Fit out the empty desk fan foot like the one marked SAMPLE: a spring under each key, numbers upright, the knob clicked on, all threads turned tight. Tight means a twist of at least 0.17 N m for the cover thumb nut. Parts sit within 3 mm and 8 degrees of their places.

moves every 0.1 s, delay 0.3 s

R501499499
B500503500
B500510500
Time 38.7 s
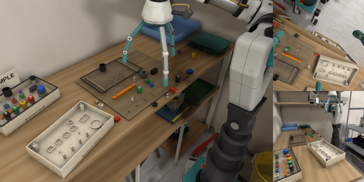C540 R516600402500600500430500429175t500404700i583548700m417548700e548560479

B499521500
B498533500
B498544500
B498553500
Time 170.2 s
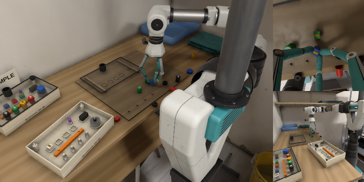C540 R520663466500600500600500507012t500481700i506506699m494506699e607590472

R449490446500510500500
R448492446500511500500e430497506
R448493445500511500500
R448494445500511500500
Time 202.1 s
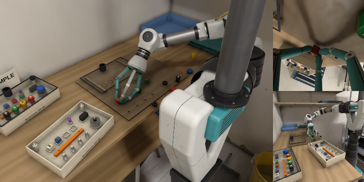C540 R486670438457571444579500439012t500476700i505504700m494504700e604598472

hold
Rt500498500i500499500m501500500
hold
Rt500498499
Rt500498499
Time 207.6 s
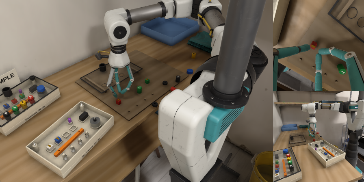C540 R485661442500600500561500579016t500471700i506503700m494504700e567579477

R498520496
R500519498
R500514498
R499509497
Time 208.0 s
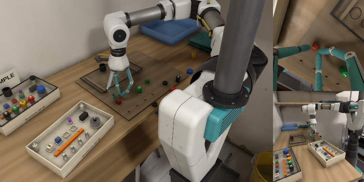C540 R485666441500600500560500580016t500471700i506503700m494504700e565581477

hold
R499502497
hold
hold
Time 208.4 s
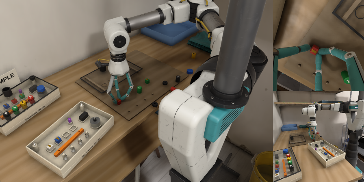C540 R484670441500600500560500580016t500471700i506503700m494504700e565583477

hold
Rt500502501
hold
Rt500503501
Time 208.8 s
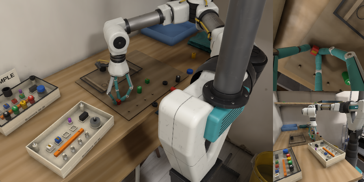C540 R484670441500600500560500580016t500471700i506503700m494504700e564583477

Rt500504500
Rt500504500
Rt500505499
Rt500505499
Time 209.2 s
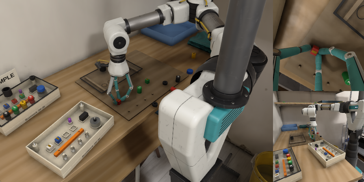C540 R484670441500600500560500580014t500474701i506503700m494504700e564583477

Rt500505499i499500499
Rt500505499m500498499
Rt500505499i500499499m500497499
Rt500505499i500497499m500495499
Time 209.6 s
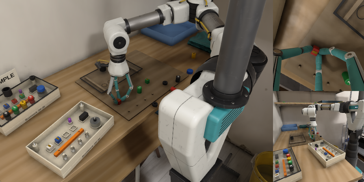C540 R484670441500600500560500580012t500478700i506504700m494505700e564583477

Rt500505499i500496499m501495499
Ri499495499m502495499
hold
R499493498500501499500
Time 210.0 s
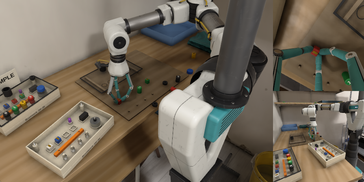C540 R484670441500600500560500580011t500479700i506504699m494504700e564583477

R498482497500504499500
R492472490500510500500e493485498
R482467477500519500500
R470469464500528500500
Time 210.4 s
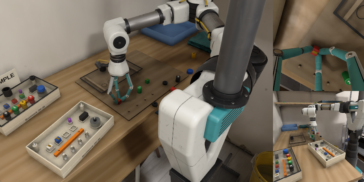C540 R484669441500600500561500579011t500478700i506503699m494504700e564583477

R460475452500535499500
R454481446500540500500
R452487442500543500500
R451491441501545500500e435489472
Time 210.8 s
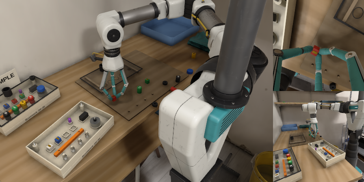C540 R476659432500600500579500561011t500478700i506503699m494504700e553577475

R451495440500546500500e435490467
R450498441501546500500
R451502441500545501500
R453505444500542501500
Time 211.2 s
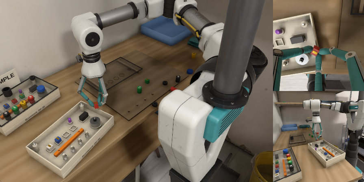C540 R460656415501600500598499517011t500478700i506503699m494504700e531573466

R458508449500539501500
R466512458500534501500
R476517470500526501500
R486517482500518501500
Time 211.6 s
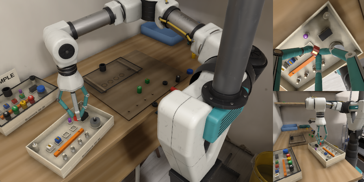C540 R445657397501600500596499471011t500478700i506503699m494504700e512573454

R494512492
R498506497
hold
hold
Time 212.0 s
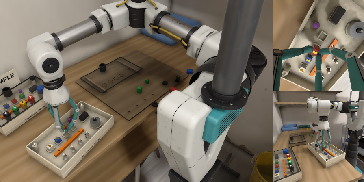C540 R438662390500600500586500448011t500478700i506503699m494504700e505575447

hold
R502500498499502501500
R503500497499505503500
R503502498
R502503498
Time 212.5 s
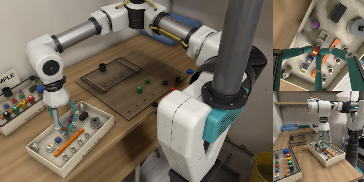C540 R438663390500600500585500447011t500478700i506503699m494504700e505576448

R500504499
R500505498
R500505498
R500505498
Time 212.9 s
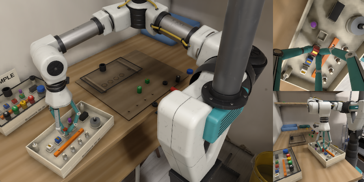C540 R439664390497600499583502444011t500478700i506503699m494504700e506576449

R500505499
R500504499
R500503499
hold
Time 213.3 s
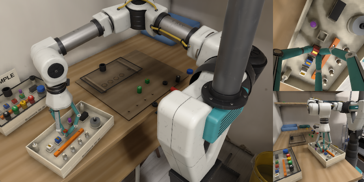C540 R439666389497600499583502444011t500478700i506503699m494504700e506577449

hold
hold
hold
hold
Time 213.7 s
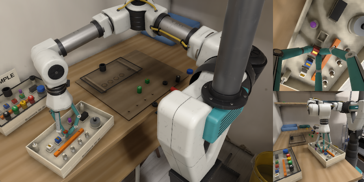C540 R439667390497600499583502444011t500478700i506503699m494503700e506577449

hold
R501500499
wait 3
R500500498t500497500i499500500m500499500
Rt500498499
Rt500498499i498500500
Rt500498499
Rt500496500i499500500
Rt500495501
hold
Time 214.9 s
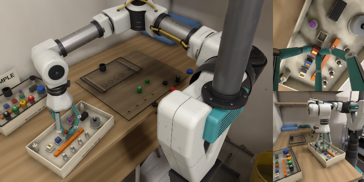C540 R439667389497600499583502444013t500475699i505504700m494503700e506577449

Rt500499500i500499500
hold
hold
R502500498
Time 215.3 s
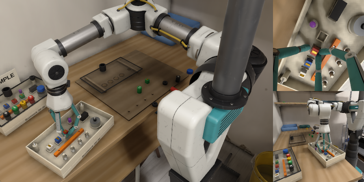C540 R439667389497600499583502444016t500470700i506503700m494503700e506577449

R503499497
R503499497
R503496497
R503488499500499500500
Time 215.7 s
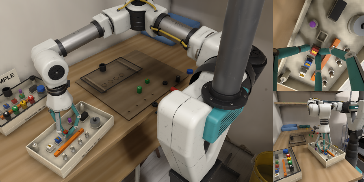C540 R439667389497600499583502444016t500471700i506503700m494503700e506577449

R506479504500497500500
R515476517500493500500
R526478531501488500500
R537483544501484499500
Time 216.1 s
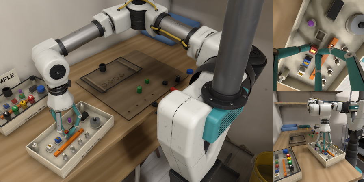C540 R440665389497600499583502445016t500471700i506503700m494503700e507576450

R544487551501481499500e554494540
R548490555501478499500e559495539
R549492556501477499500e563498537
R549494556501475499500e566501534
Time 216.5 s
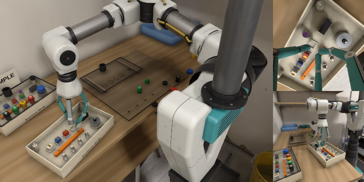C540 R450659401497600499591502458016t500471700i506503700m494503700e519573459

R548494556501475499500e568502530
R548495556501474499500
R548496556501473499500
R548497555501473499500
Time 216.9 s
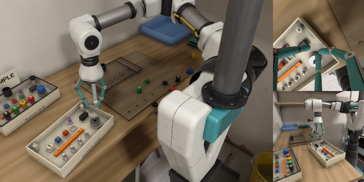C540 R466656419498600499599502483016t500471700i506503700m494503700e540572470

R548497555501472499500
R549498555501473499500
R548499556501473499500e569507504
R549500556501473499500
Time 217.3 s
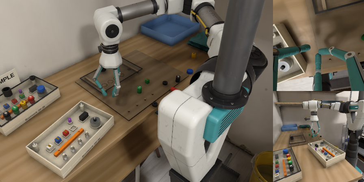C540 R482656437498600499599502513016t500471700i506503700m494503700e563575476

R548500557501474499500
R548501556501475499500
R547503555501477499500
R544504551501478499500
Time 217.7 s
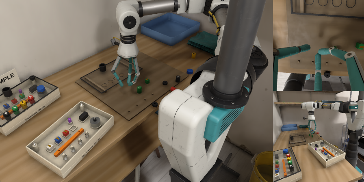C540 R498656455499600500591501541016t500471700i506503700m494503700e585577476

R539506545501480499500
R530510534500483499500
R521514523500487499500
R512512512500492500500
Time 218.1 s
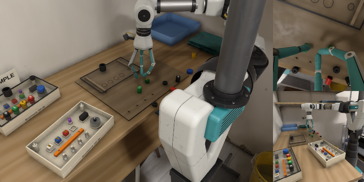C540 R512657472500600500579500562016t500471700i506503700m494503700e601581473

R505507505501496500500
hold
hold
hold
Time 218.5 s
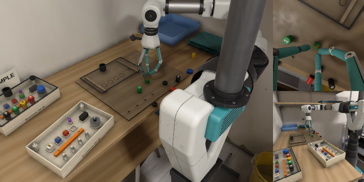C540 R518661479500600499571500571016t500471700i506503700m494503700e607583472

hold
hold
R500498498
R499497498
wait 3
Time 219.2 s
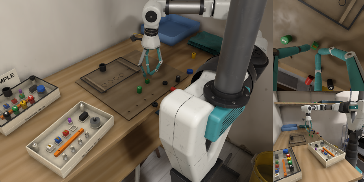C540 R518661479500600500571500571016t500471700i506503700m494503700e607583472

hold
R500504499
R500511499e500501500
R500518499
R500520499
R500518499
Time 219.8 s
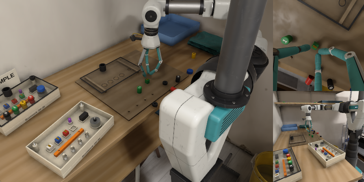C540 R518662479500600500571500571016t500471700i506503700m494503700e606583472

R500514498
R500509498
R499505497
hold
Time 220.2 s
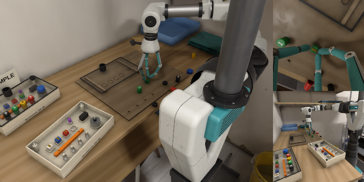C540 R518668479500600500571500571016t500471700i506503700m494503700e606584472

hold
hold
hold
Rt500502501
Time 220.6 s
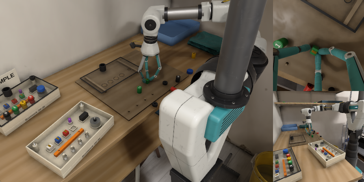C540 R518670479500600500571500571016t500471700i506503700m494503700e605585472

hold
Rt500503500
Rt500504500
Rt500504500
Rt500504500
Rt500505499
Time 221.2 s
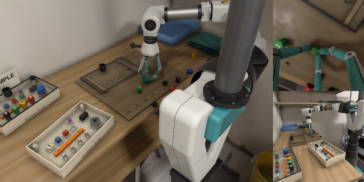C540 R518670478500600500571500571013t500474700i506503700m494503700e605585472

Rt500506499i499501499
Rt500506499
Rt500506499m500499500
Rt500506499i500497500
Ri500495500m500499500
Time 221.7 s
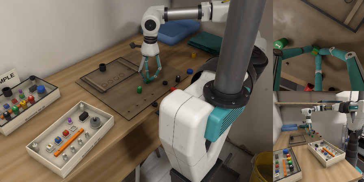C540 R518670478500600500571500571012t500479700i506505699m494504700e605585472

hold
hold
R498489497500502500500
R495480493500504500500
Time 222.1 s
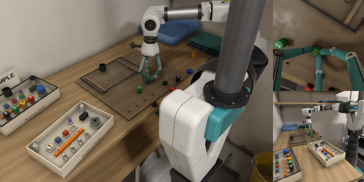C540 R518670478500600500571500571012t500480700i506505700m494505700e605585472

R485475482500508500500
R475476470500512500500
R464480458500516500500e465489509
R458482451500518500500e456488509
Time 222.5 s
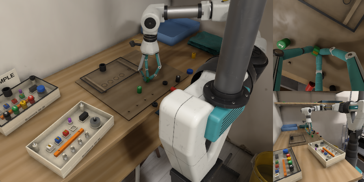C540 R516666477500600500573500568012t500480700i506505700m494505700e604584472

R455485448500521500500e449486508
R454486446500522500500
R453489445500524500500
R453490445500525500500
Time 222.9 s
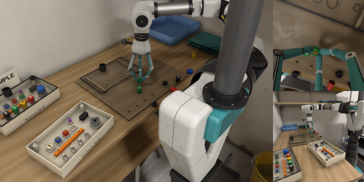C540 R504660464500600500585500553012t500480700i506505700m494505700e591580476

R453491445499526500500
R453492445499526500500e438490494
R453493445500527500500
R453494446500527500500
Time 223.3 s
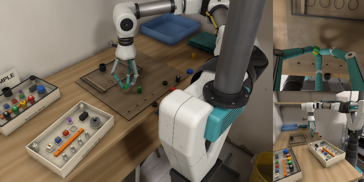C540 R488657447501600500596499529012t500480700i506505700m494505700e571576477

R453494445500527500500
R453495445500526501500
R453497445500525501500
R453499445500525501500e440496472
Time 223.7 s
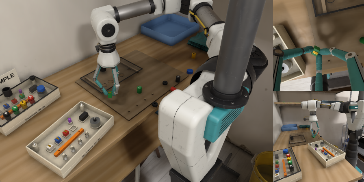C540 R473655430501600500600499500012t500480700i506505700m494505700e549573473

R454502446500524500500e441496468
R455504447500522500500
R459508452500520500500
R465513458500519501500
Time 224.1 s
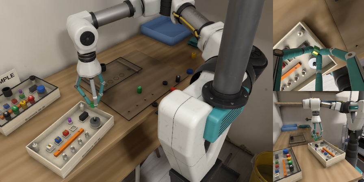C540 R457655414501600499596499473012t500480700i506505700m494505700e528571465

R475519470500515501500
R485521481500511501500
R493516491
R497509496500503501500
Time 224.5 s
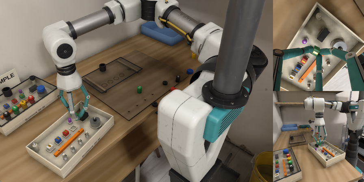C540 R445659400501600499588499453012t500480700i506505700m494505700e513572455

R499503498
hold
hold
hold
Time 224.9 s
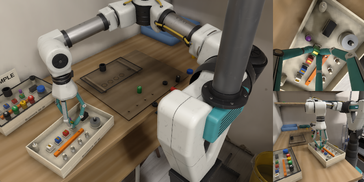C540 R443663398500600499585499448012t500480700i506505700m494505700e511575453

hold
R501499499
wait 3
R500500499500503499500
R500501498499504498500
R500502498499504498500
R500503498
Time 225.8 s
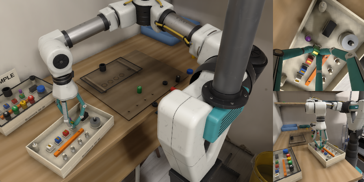C540 R443663398500600499585500448012t500480700i506505700m494505700e511575454

R500504499
R500505499
R500505499
R500505499
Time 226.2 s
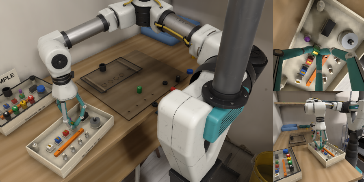C540 R443664398502600498583497445012t500480700i506505700m494505700e511576453

R501505498
R501504498
hold
hold
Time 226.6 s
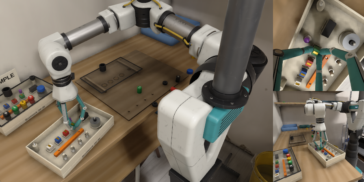C540 R443666398502600498583497445012t500480700i506505700m494505700e511577453

hold
Re500506501
Re501521504
Re503533506
Re502542505
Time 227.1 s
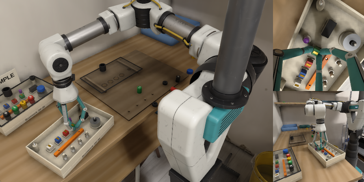C540 R443667398502600498583498445012t500480700i506505700m494505700e511577453

R500500499t500506499i499498499e502544503
Ri498497499m500499500e502540501
hold
hold
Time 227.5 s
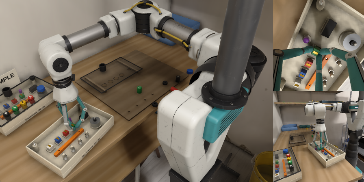C540 R443667398502600498583497445012t500479700i506504700m494505700e511588455

Ri499497499m500499500
hold
hold
Rt500503499i499498499m500499500
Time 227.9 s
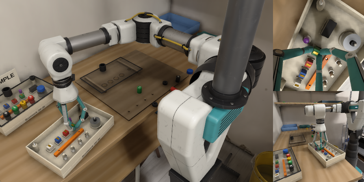C540 R443667398502600498583498445012t500480701i506505700m494506700e511594455

Rt500501500i500499500m500499500
Rt500499500i501500500m499500500
Rt500498500i502501500m498501500
Rt500498500i503501500m497501500
Rt500497500i503502500m497502500
Rt500494499i510505500m490505499
Ri512506500m488506499
Rt500498499i509504500m491504499
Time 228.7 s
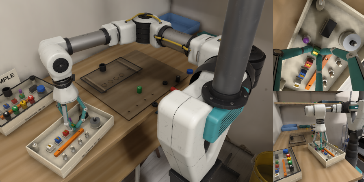C540 R444667398502600498583497445017t500477701i508506700m491507700e511595455

Rt500502500
Rt500504500
R499499499t500504500
R499494500m500499500
